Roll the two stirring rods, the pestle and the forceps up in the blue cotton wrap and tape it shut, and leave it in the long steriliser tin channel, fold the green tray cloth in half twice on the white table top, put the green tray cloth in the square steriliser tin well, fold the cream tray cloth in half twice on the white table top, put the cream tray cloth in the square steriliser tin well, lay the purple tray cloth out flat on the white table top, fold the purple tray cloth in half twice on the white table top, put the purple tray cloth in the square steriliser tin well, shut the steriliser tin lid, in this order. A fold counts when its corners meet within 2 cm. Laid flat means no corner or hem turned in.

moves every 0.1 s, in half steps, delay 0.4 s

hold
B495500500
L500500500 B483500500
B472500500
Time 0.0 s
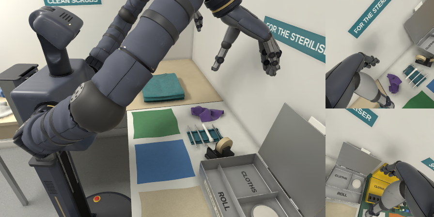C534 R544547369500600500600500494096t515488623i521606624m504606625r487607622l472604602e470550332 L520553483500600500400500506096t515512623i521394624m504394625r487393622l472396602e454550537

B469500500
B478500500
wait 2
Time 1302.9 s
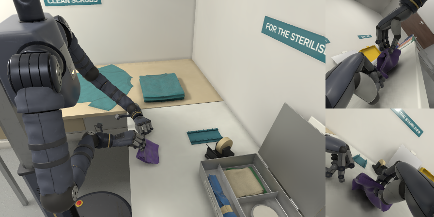C534 R471670433560579513577439516004t515539623i521558625m504559625r487554622l472556609e425631343 L473683455531567433471574561000t521456580i518455623m506456574r490460566l478461560e395624529

L506500481
L508500483
L509502487
L512502495498500500500
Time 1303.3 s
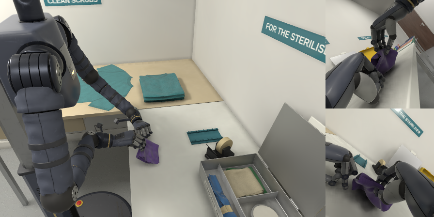C534 R471670433560579513577439516004t515539623i521558625m504559625r487554622l472556609e425631343 L473685450532565431472576559000t521456580i518455623m506456574r490460566l478461560e395627525

L514500501
L515500505
L515500505
L515500507t499499500
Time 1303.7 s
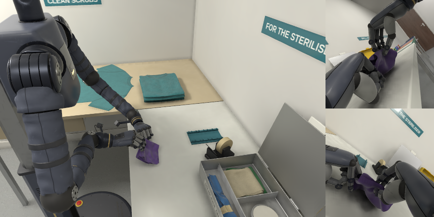C534 R471670433560579513577439516004t515539623i521558625m504559625r487554622l472556609e425631343 L474685447532565431473576558000t521456580i518455623m506456574r490460566l478461560e397628522

L513500507
L513500509
L513500509
L513500509
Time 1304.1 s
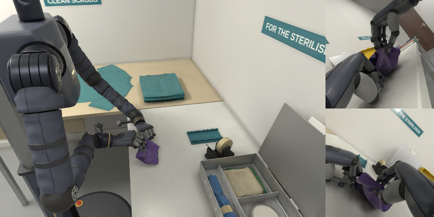C534 R471670433560579513577439516004t515539623i521558625m504559625r487554622l472556609e425631343 L477685447532564430472577558000t521456580i518455623m506456574r490460566l478461560e400628521

L511500511
L511500511
L509500509t500498500
L507500505
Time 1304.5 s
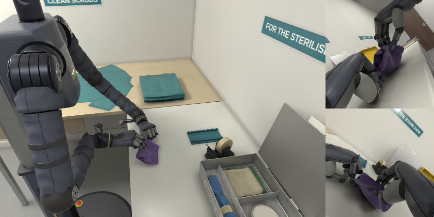C534 R471670433560579513577439516004t515539623i521558625m504559625r487554622l472556609e425631343 L480685449532564430472577558000t521456580i518455623m506456574r490460566l478461560e402628521

hold
Lt501499500
Li500498501
hold
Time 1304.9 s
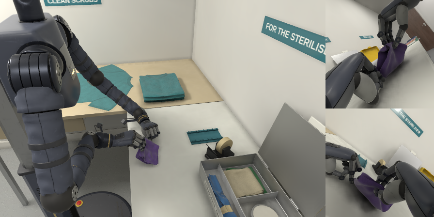C534 R471670433560579513577439516004t515539623i521558625m504559625r487554622l472556609e425631343 L483685451532564430472577558000t521456580i518455623m506456574r490460566l478461560e404627521

Lt500499500
Li499498501
hold
R494504499500500498500 Lt500501500
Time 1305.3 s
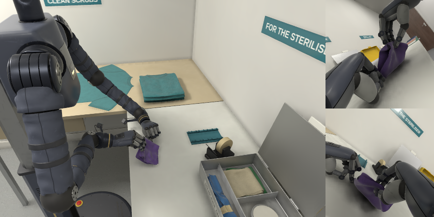C534 R471670433560579513577439516004t515539623i521558625m504559625r487554622l472556609e425631343 L483685451532564430472577558000t521456580i518454624m506456574r490460566l478461560e404627521

R486508497502500496500e498500502
R481510496501500494500e496500502 L500500502
R483510496501500494500e494502503
R482510498501500494500 L502500504
R484510498501500494500
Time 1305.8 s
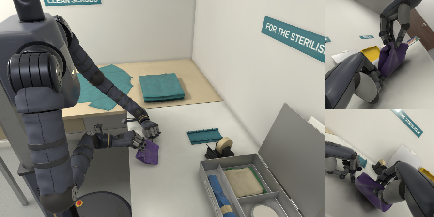C534 R470671433561578513577438516004t515539623i521558625m504559625r487554622l472556609e425631343 L483685451532564430472577558000t521456580i517453624m506456574r490460566l478461560e404627521

R484512498501500494500 L501500506502500500500t499499500
R484514498501500494500 L501500510
R482514498501500494500 L501498512502500502500
R482514498502500496500 L501496512502500502500
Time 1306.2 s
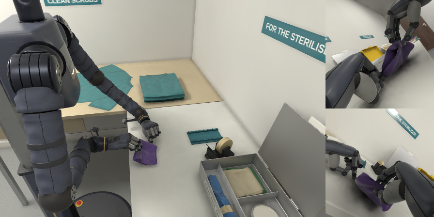C534 R466673432564575514574434516004t515539623i521558625m504559625r487554622l472556609e424631344 L483685452532564430472577558000t521456580i517453624m506456574r490460566l478461560e405627521

R484516498502500496500 L499496514502500502500t501500500
R484516498501500494500 L498496516504500502500
R486514497 L498492516506500501500
R490510497500500496500 L496490517506502501500
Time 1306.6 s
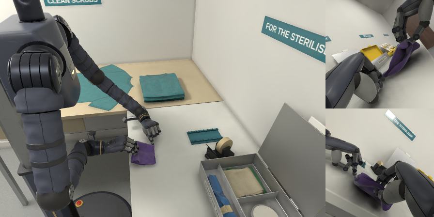C534 R463676432568572515570430515004t515539623i521558625m504559625r487554622l472556609e422632345 L483685454532566432472576559000t520456580i517453624m506456574r490460566l478461560e405626522

R492510499 L494490519506500503500
R492510501500500498500 L494488517504500504500
R492510499 L494488517504500504500
R492508499502500498500 L494490517506500503500
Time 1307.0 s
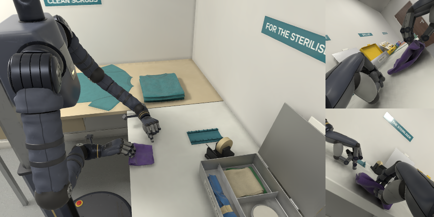C534 R459679431570569515568428514004t515539623i521558625m504559625r487554622l472556609e420633346 L483683458531568434471573562000t521456580i517453624m506456574r490460566l478461560e404624526

R492508499 L494490517506500503500
R492508499500500498500 L493490515504500502500e489492513
L497494508
hold
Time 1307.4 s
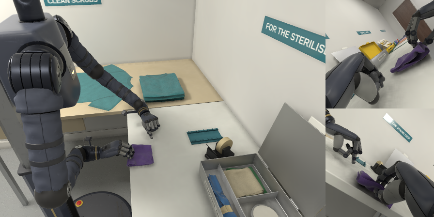C534 R458681431572568515567427514004t515539623i521558625m504559625r487554622l472556609e419633348 L482681462529572437469570565000t521456580i517453624m506456574r490460566l478461560e402621531

hold
L491502493498500500500
L480504486496500498500
L476506480491500495500
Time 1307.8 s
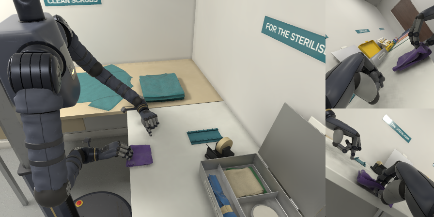C534 R456682431573567515566426514004t515539623i521558625m504559625r487554622l472556609e418633348 L481680464529574439469568567000t521456580i517453624m506456574r490460566l478461560e400619534

L476506478491500495500
L478506478492500497500
L482506480492500497500
R500502500 L486506481494500497500
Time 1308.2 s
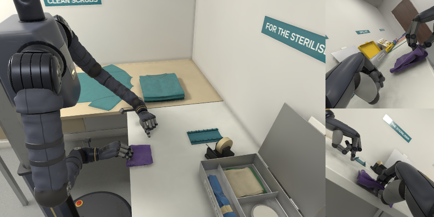C534 R457682431572567515566426514004t515539623i521558625m504559625r487554622l472556609e418633348 L478680462529572437469569565000t521456580i517453624m506456574r490460566l478461560e399620534

L490506481496500496500
L494504483
L496504484498500500500
L496504484498500500500
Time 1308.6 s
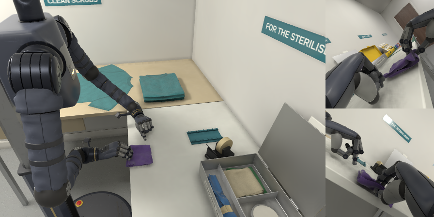C534 R456682431572567515566426514004t515539623i521558625m504559625r487554622l472556609e418633348 L473682458531567433471574561000t521456580i517453624m506456574r490460566l478461560e395623530

L497504486498500498500
L497500492
hold
L500500500
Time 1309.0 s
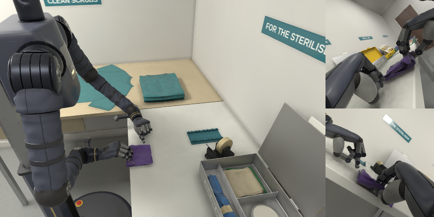C534 R456683431572567515566426514004t515539623i521558625m504559625r487554622l472556609e418633349 L472682454532565431472576559000t521456580i517453624m506456574r490460566l478461560e394625527

hold
hold
hold
L492500499
L484500498
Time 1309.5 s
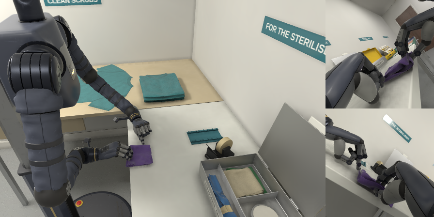C534 R456683431572567515566426514004t515539623i521558625m504559625r487554622l472556609e418633349 L472683452533564431473577558000t521456580i517453624m506456574r490460566l478461560e394626526

L479500496
L479500496
L479500496
L483502496
L487502491
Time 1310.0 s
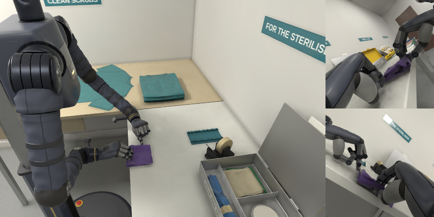C534 R456683431572567515566426514004t515539623i521558625m504559625r487554622l472556609e418633349 L470683452533564431473577558000t521456580i517453624m506456574r490460566l478461560e392626527

L493500489
L497502488
L501502490
L505502493
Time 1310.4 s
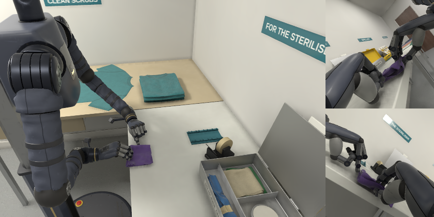C534 R456683431572567515566426514004t515539623i521558625m504559625r487554622l472556609e418633349 L466683451533564431473576558000t521456580i517453624m506456574r490460566l478461560e389626527

L508502495
L510502497
L510502499
L510502501
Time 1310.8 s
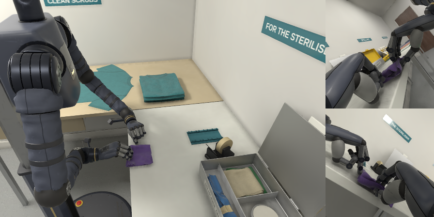C534 R456683431572567515566426514004t515539623i521558625m504559625r487554622l472556609e418633349 L465683448533564431473577558000t521456580i517453624m506456574r490460566l478461560e389626526

L512502501
L512500501
L510500503
L508504503
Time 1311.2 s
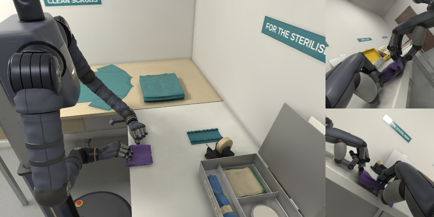C534 R456683431572567515566426514004t515539623i521558625m504559625r487554622l472556609e418633349 L467684448533564431473577558000t521456580i517453624m506456574r490460566l478461560e390627525

L506506501
L506506501
L504506502
hold
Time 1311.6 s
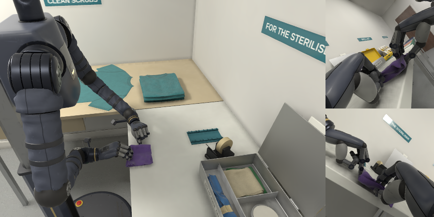C534 R456683431572567515566426514004t515539623i521558625m504559625r487554622l472556609e418633349 L470684449533564431473577558000t521456580i517453624m506456574r490460566l478461560e392627525

hold
hold
R498502500501500494500 Lt499500500
R496504498503500490500
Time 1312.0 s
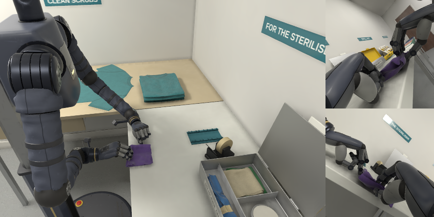C534 R456683431572567515566426514004t515539623i521558625m504559625r487554622l472556609e418633349 L471685449533564431473576558000t521456580i517453624m506456574r490460566l478461560e394627524

R494506499503500490500
R494506501503500490500
R494506501503500490500
R496506498501500490500 Lt500501500i500498501
R496506500501500490500
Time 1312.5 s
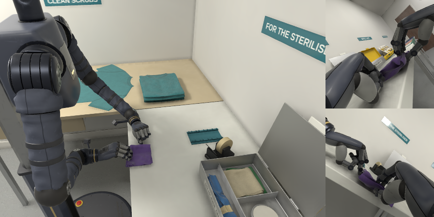C534 R456683431575564516563423513004t515539623i521558625m504559625r487554622l472556609e417634350 L471685449533565431473576558000t521456580i517453624m506456574r490460566l478461560e394627524

R496506500503500490500
R494506499503500490500 Li500501500
R494504501501500490500
R498504500
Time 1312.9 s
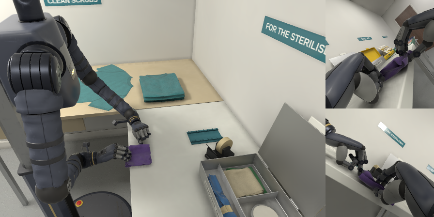C534 R455684431580558517556418512004t515539623i521558625m504559625r487554622l472556609e416635353 L471685449533565431473576558000t521456580i517452624m506456574r490460566l478461560e394627524

R500502500
hold
R500500500502500500500
Lt501500500i500499500
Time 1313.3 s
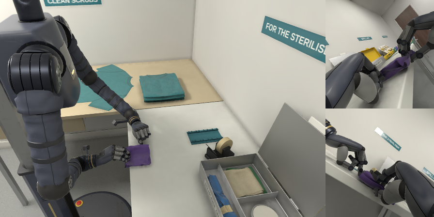C534 R454685431584551518549414511004t515539623i521558625m504559625r487554622l472556609e416635356 L471685449533565431473576559000t521456580i517452625m506456574r490460566l478461560e394627524

hold
Rt501504499m500499500
Rt500497501i500502500m500504501r500506501l499506501 Li499497501
Rt500484502i500514501m500514501r500513501l499513501
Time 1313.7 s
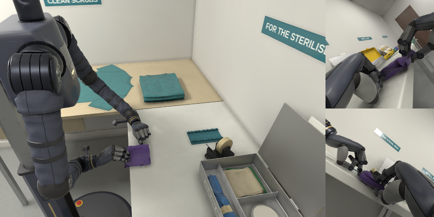C534 R454685431585550518549413510004t515539623i521558625m504559625r487554622l472556609e416636356 L471685449533565431473576559000t521456580i517453624m506456574r490460566l478461560e394627524

R500502500t500476501i500520500m500518500r500523500l499521501
Rt500478501i500519500m500515500r500517499l501521499 Lt500500501i500499500
R500502500t500487500m500510500 L498502500498500500500
R500502500500500498500r500507500
R500502500r500505500
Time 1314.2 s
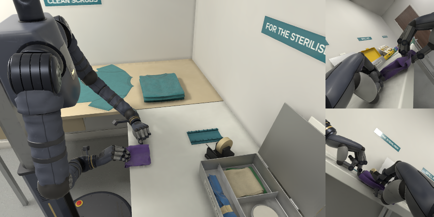C534 R454685431585550518549413510012t515535624i521561626m504563625r487559622l471561610e416636356 L471685449532565431473576559000t521456580i517453624m506456574r490460566l478461560e394627524

R498504500l500501500
R498504500500500498500
hold
R500502500
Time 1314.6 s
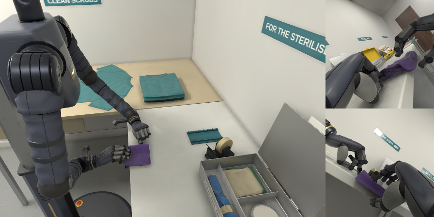C534 R454686431585549518548413510051t515514625i521580626m504579625r487577622l472582609e416636357 L471685449532564431473577558000t521456580i518454624m506456574r490460566l478461560e394627524

Lt499500500
R500502498502502498500
R500504498
R500502500500500498500
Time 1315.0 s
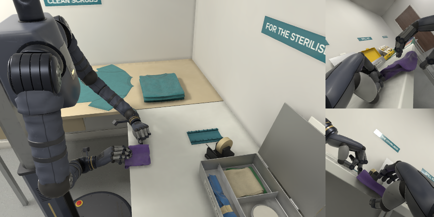C534 R453686431586548518547412510052t515513625i521580626m504580625r487581622l472583609e415636358 L471685449532564431473577558000t521456581i518454624m506456574r490460566l478461560e394627524

R500502502
hold
hold
R500500500 Li499497501
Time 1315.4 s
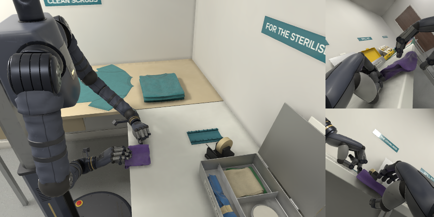C534 R453687431586547518546412509052t515513625i521580626m504580625r487581622l472583609e415636359 L471685449532564431473577558000t521456580i518454624m506456574r490460566l478461560e394627524

hold
Lt501500500
Li500499500
hold
hold
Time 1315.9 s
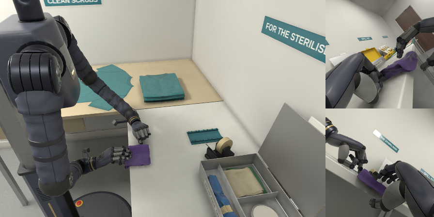C534 R453687431586547518546412510052t515513625i521580626m504580625r487581622l472583609e415636359 L471685449532564431473577558000t521456580i517453624m506456574r490460566l478461560e394627524

hold
L498500502i500498501
L496496504
L497492508500500500500
L499490512
L500490518
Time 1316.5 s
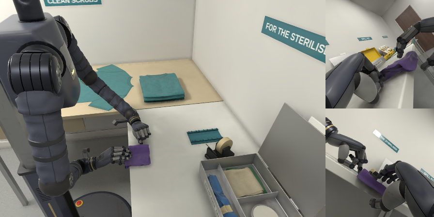C534 R453687431586547518546412510052t515513625i521580626m504580625r487581622l472583609e415636359 L471685449532564431473577558000t521456580i518454624m506456574r490460566l478461560e394627524

L502492522502500502500
L513490525506500503500
L521490532508500503500
L530488535508500503500
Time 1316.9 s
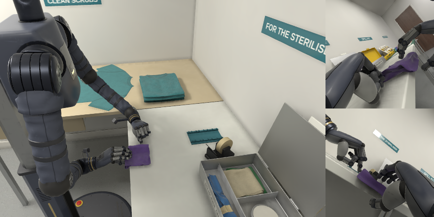C534 R453687431586547518546412510052t515513625i521580626m504580625r487581622l472583609e415636359 L470683451532564431473576558000t522456580i518452625m506456574r490460566l478461560e393626526

L536488537509500505500
L538488538511500505500
L536490537511500505500
L536490537511500505500
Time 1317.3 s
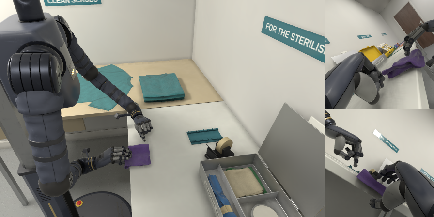C534 R453687431586547518546412510052t515513625i521580626m504580625r487581622l472583609e415636359 L474681458531568434471573562000t522456580i518452625m506456574r490460566l478461560e394624530

L536490537511500505500
L529490529509500505500
L520492520506500503500
L511496509
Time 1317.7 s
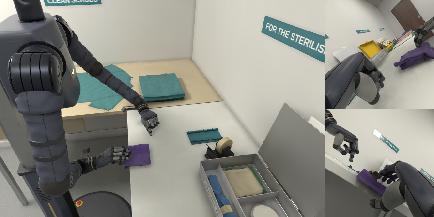C534 R453687431586547518546412510052t515513625i521580626m504580625r487581622l472583609e415636359 L482679466528574439468567567000t522456580i518452625m506456574r490460566l478461560e400619534

hold
L500500500
hold
hold
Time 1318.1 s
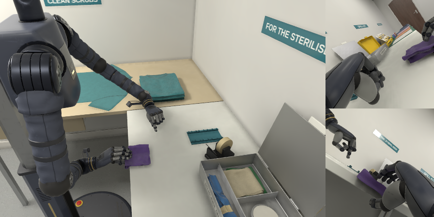C534 R453687431586547518546412510052t515513625i521580626m504580625r487581622l472583609e415636359 L488678472526579444467562571000t522456580i518452625m506456574r490460566l478461560e406615537

hold
L493498487
L485496473498500498500
L480496462496500498500
L477496456496500498500
L477496454496500498500
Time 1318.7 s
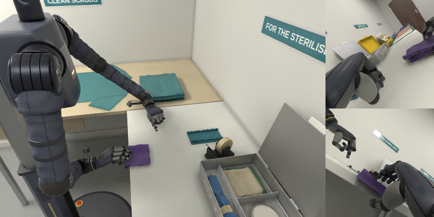C534 R453687431586547518546412510052t515513625i521580626m504580625r487581622l472583609e415636359 L488678472526579444467562571000t522456580i518452625m506456574r490460566l478461560e406615538

L477494456496500498500
L477496456496500496500
L478498458496500496500
L480502462496500498500
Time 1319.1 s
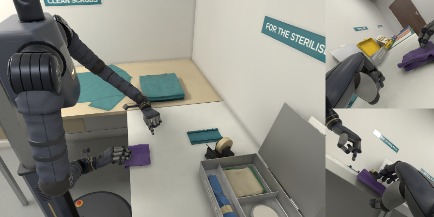C534 R453687431586547518546412510052t515513625i521580626m504580625r487581622l472583609e415636359 L483677463527577442467564569000t522456580i518452625m506456574r490460566l478461560e403617537

L483504468496500498500
L485508471496500498500
L487508473
L488510477498500500500
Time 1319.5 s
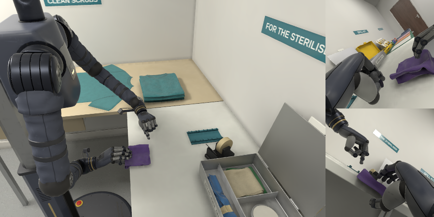C534 R453687431586547518546412510052t515513625i521580626m504580625r487581622l472583609e415636359 L478676453528574439469567567000t522456580i518452625m506456574r490460566l478461560e400619534

L488510481498500498500
L493510489
L498512496
L498512502
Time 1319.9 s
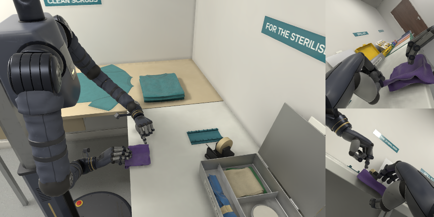C534 R453687431586547518546412510052t515513625i521580626m504580625r487581622l472583609e415636359 L475677447529573438469569566000t522456580i518452625m506456574r490460566l478461560e398622531

L498510504
L498510504
L498510502
L500510502
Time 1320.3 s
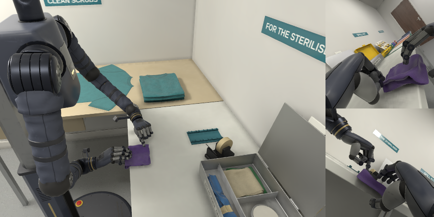C534 R453687431586547518546412510052t515513625i521580626m504580625r487581622l472583609e415636359 L474680445530572437470570565000t522456580i518452625m506456574r490460566l478461560e397624529

L500510502
L498510502
L498510502
hold
